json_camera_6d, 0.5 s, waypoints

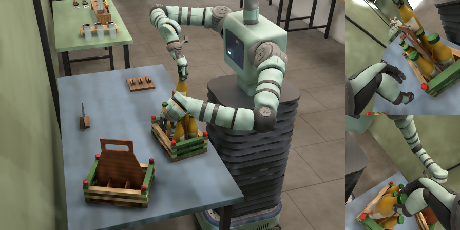R 41 -163 1619, 0 83 55, 40 50 -76, 18, tips 13 23 104, 18 54 105, 3 54 106. L -16 62 1485, 1 84 55, 53 46 -71, 35, tips 13 -15 104, 18 -64 105, 3 -63 105. Base. Camera 1019, -1 -84 -54
{"right": {"position": [0.041, -0.163, 1.619], "rotation": [0.915, -0.223, 0.336, 0.404, 0.504, -0.764], "gripper": 0.018, "thumb": [0.013, 0.023, 0.104], "index": [0.018, 0.054, 0.105], "middle": [0.003, 0.054, 0.106]}, "left": {"position": [-0.016, 0.062, 1.485], "rotation": [0.848, -0.294, 0.440, 0.530, 0.463, -0.711], "gripper": 0.035, "thumb": [0.013, -0.015, 0.104], "index": [0.018, -0.064, 0.105], "middle": [0.003, -0.063, 0.105]}, "base": [0.000, 0.000, 0.000]}

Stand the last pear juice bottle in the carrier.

{"right": {"position": [0.032, -0.121, 1.619], "rotation": [0.904, -0.233, 0.359, 0.428, 0.493, -0.758], "gripper": 0.003, "thumb": [0.014, 0.033, 0.101], "index": [0.017, 0.047, 0.103], "middle": [0.003, 0.051, 0.104]}, "left": {"position": [-0.016, 0.062, 1.485], "rotation": [0.848, -0.294, 0.441, 0.530, 0.462, -0.711], "gripper": 0.036, "thumb": [0.013, -0.015, 0.104], "index": [0.018, -0.064, 0.105], "middle": [0.003, -0.063, 0.105]}, "base": [0.000, 0.000, 0.000]}
